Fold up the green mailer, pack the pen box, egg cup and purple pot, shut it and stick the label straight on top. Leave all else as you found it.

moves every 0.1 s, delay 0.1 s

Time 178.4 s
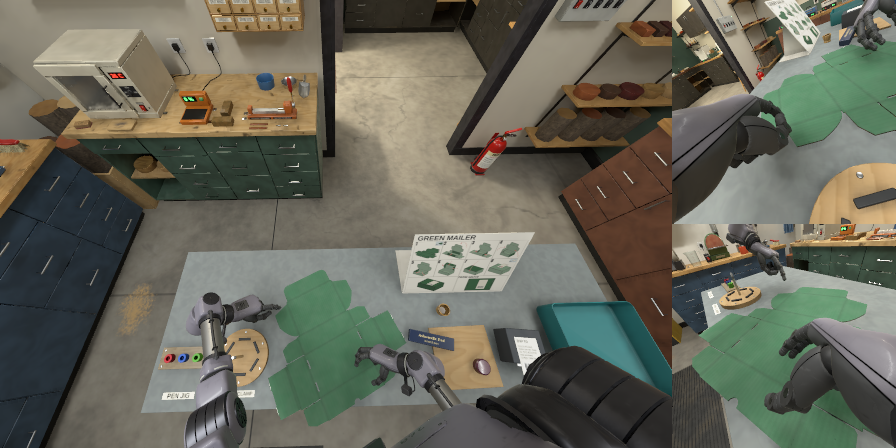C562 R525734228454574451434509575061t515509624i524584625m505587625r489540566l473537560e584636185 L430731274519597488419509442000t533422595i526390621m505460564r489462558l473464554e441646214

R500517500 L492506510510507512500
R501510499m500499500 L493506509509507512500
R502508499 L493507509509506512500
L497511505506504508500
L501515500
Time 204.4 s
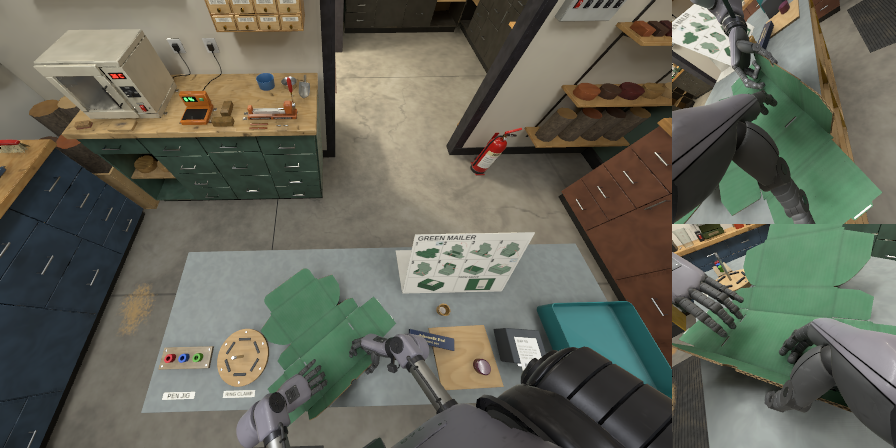C562 R521737235463572441433523570055t515511625i524584625m505578623r489540566l473538559e577642192 L468732216493600496414492450096t515537607i529368604m505368606r481367601l455375582e491644153

Rm500515505 L485478509486478497500
Rt498503500m500517505 L486482502484475496500
Rt498502500m500518505 L487485501484475496500
Rm500520504 L487488501485475495500
Rt499501500m500521504 L487489502485475494500
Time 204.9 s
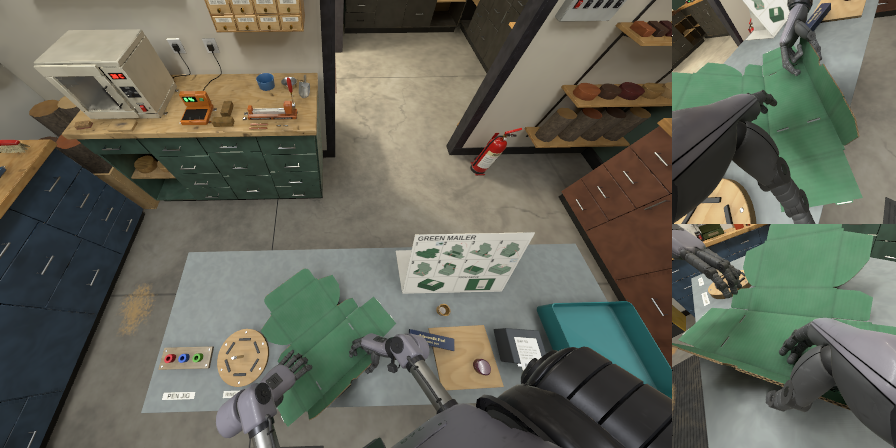C562 R522737235463572441433523570054t514512625i524584625m505578624r489540566l473538559e577642192 L460722217509594468443479421096t515537607i529368604m505367605r481367601l455375582e485647155

Rt499500500m500522504 L485490504485475493500
Rm500523503 L485491506486474492500
Rt500499499m500524503 L484493506487474491500
Rm500525503 L484495507488475491500
Rt500499500m500525503 L483496508488475490500
